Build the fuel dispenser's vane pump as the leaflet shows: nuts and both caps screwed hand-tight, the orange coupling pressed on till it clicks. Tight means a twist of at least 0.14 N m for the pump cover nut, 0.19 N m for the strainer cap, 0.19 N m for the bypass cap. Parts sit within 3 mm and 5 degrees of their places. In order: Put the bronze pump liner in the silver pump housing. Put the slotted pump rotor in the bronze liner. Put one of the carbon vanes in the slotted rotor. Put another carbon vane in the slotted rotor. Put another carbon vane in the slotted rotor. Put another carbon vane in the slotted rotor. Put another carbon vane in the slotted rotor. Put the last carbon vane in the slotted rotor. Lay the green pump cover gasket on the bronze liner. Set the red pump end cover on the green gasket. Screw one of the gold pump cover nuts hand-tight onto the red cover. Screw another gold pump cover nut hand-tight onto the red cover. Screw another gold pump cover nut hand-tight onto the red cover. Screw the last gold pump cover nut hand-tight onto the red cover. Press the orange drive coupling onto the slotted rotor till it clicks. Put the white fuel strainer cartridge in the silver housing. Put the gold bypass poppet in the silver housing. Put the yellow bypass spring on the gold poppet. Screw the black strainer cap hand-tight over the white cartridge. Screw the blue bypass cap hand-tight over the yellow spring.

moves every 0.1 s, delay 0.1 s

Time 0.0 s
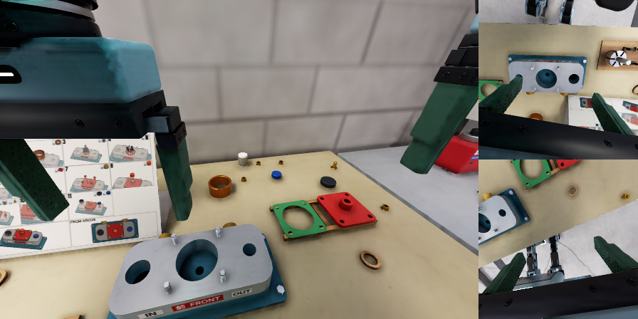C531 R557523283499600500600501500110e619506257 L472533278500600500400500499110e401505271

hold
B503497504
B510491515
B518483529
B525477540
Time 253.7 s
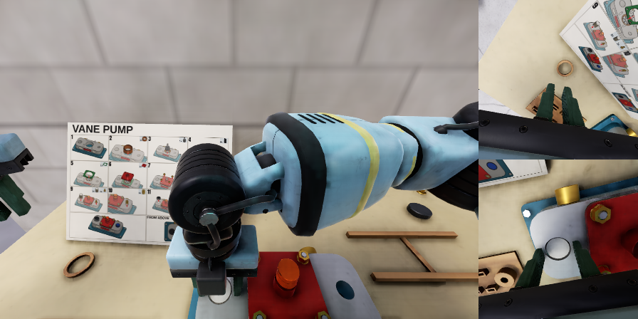C531 R493584283499600497600501501046e569525291 L403560300500600500586500551014e362533242

hold
hold
R500495500e499494498
R501489500500500500485
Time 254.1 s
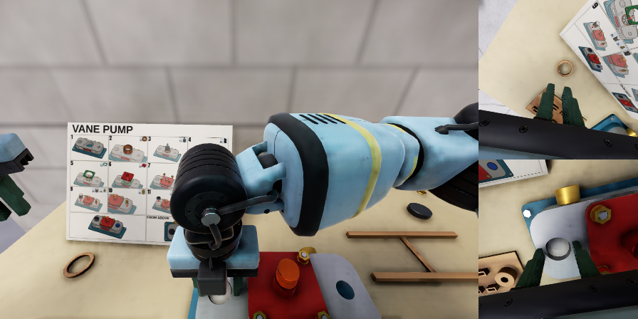C531 R493584283499600497600501501046e570525291 L403560300500600500586500551014e362533242

R503478501500503500500
R509467504500506500500
R521463509500508500500
R533466513500509500500
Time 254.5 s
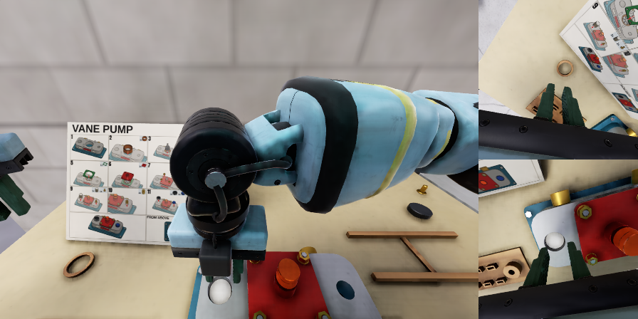C531 R496572284499600498600501495031e572520289 L403560300500600500586500551014e362533242

R542474516500509499500e539489487
R548481518500510499500e543493485
R550489518500510500500e544501485
R551494518500509500500e543506484
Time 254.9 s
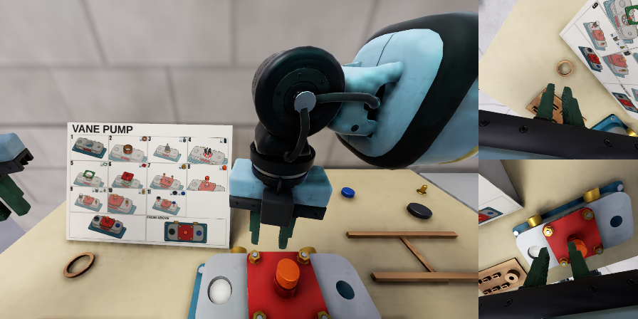C531 R515562291499600498598501480031e589515283 L403560300500600500586500551014e362533242

R552498519500510499500e541509483
R551500520500510499500e538510482
R551503520500509499500e536512481
R551504519501509499500e533512480
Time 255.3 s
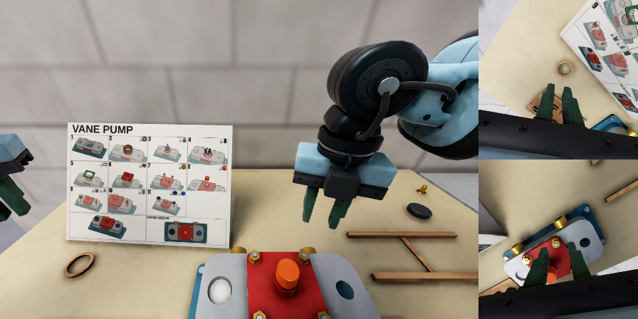C531 R538561300498600498594501466031e607519276 L403560300500600500586500551014e362533242

R551506519501510499500e530512480
R551507519500510500500e527512480
R551508519500509500500
R551509519501509499500
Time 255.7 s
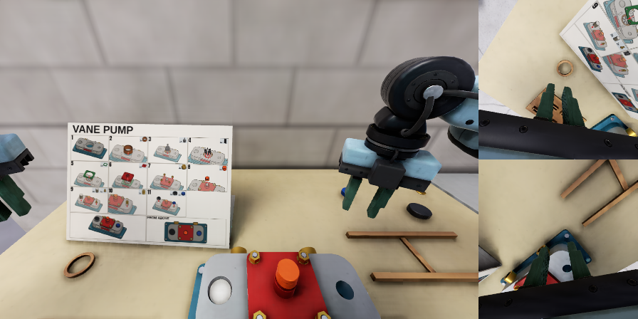C531 R560564309498600499588501452031e621525267 L403560300500600500586500551014e362533242

R550510519500510499500
R550510519500510499500
R551511519501510499500e513508485
R550512518501510499500e510506488
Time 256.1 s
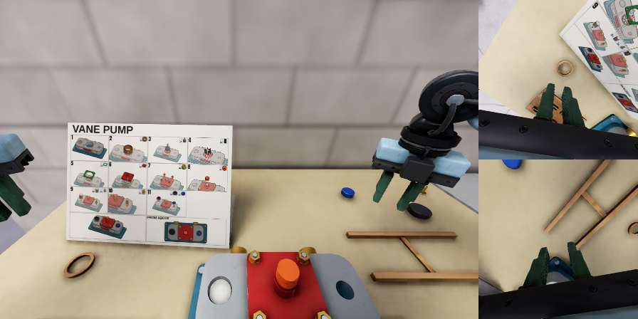C531 R583569317499600499580500440031e629531260 L403560300500600500586500551014e362533242

R550512519500509499500e507507492
R550513519500509500500
R549514519501510500500
R549514519501510499500
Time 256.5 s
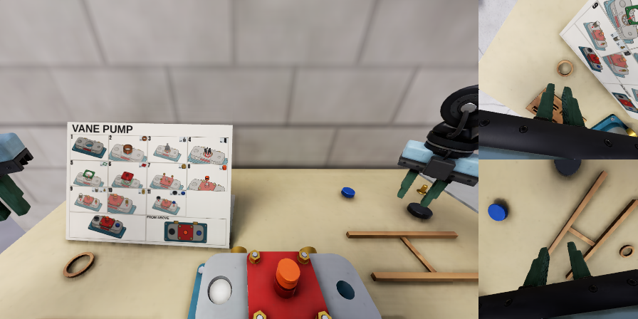C531 R605574325499600499570500429031e633534256 L403560300500600500586500551014e362533242

R549515518500509499500
R549516519500509499500
R548517519501510499500
R546517518501510499500e491503513
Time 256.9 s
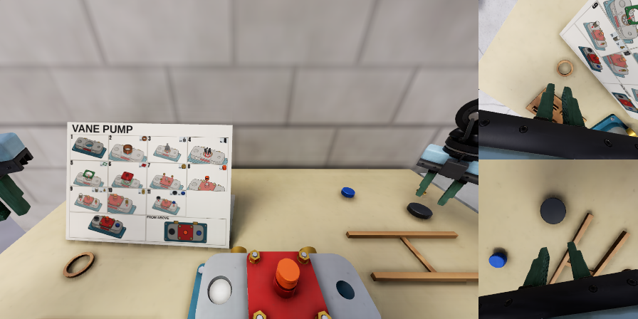C531 R627581333499600499559500419031e632537257 L403560300500600500586500551014e362533242

R538515515501507499500e490501514
R526512511501505499500
R513507506
hold
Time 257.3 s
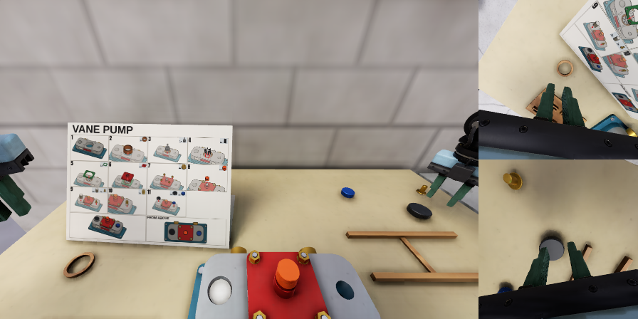C531 R642588339499600500550500413031e628539263 L403560300500600500586500551014e362533242

hold
R499500501
B501500500
B508495500
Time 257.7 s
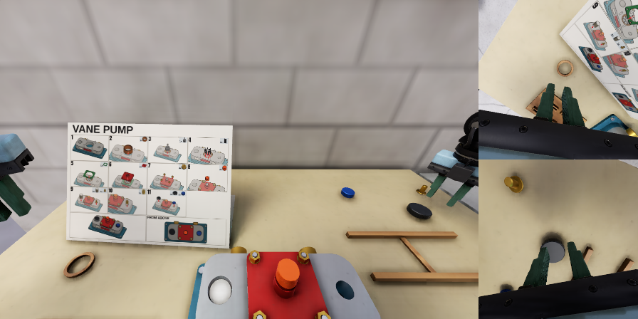C531 R642588339500600500550500414031e628539264 L403560300500600500586500551014e362533242

B521487500
B533479500
B540474500
B541473499
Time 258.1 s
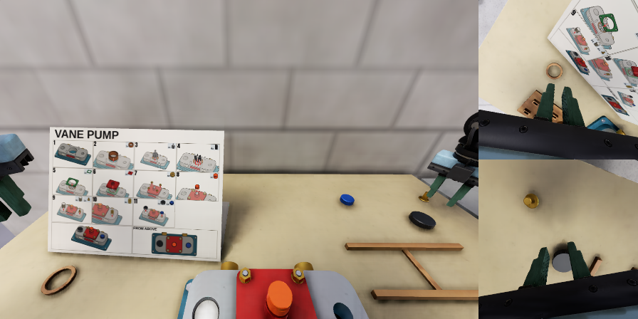C530 R642588339500600500550500414031e627539261 L403560300500600501586500551014e361533240

B535478499
B524485500
hold
hold
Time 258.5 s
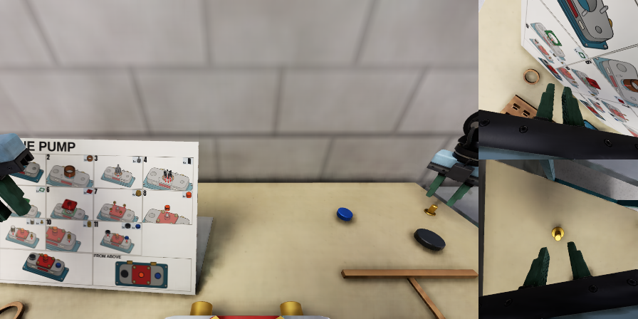C531 R642589339499600500550500414031e627539262 L403560299500600500586500551014e361533240

hold
hold
hold
R501501501
